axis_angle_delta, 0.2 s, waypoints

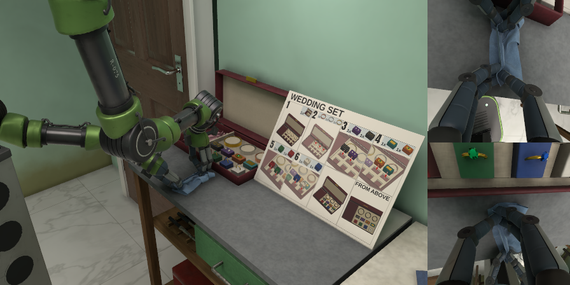R 496 -183 818, -9 -16 -98, -26 -95 17, 0, tips 0 -3 145, 12 3 147, -12 5 148. L 389 -160 823, 52 -29 -81, -26 -95 17, 0, tips 0 7 146, 12 -5 148, -12 -2 147. Camera -424 -798 1514, 75 46 -47, 51 -86 -4

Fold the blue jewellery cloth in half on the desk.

right position: 0.2 0.1 0.2; rotation: 0.90 0.42 0.13 0.1; thumb: 0.0 1.0 -0.6; index: 0.0 -0.9 -0.5; middle: 0.0 -1.1 -0.5
left position: -0.2 0.3 -0.2; rotation: 0.77 0.61 -0.19 1.3; gripper: 0.1; thumb: 0.0 -1.3 -0.7; index: 0.0 1.1 -0.6; middle: 0.0 0.8 -0.4
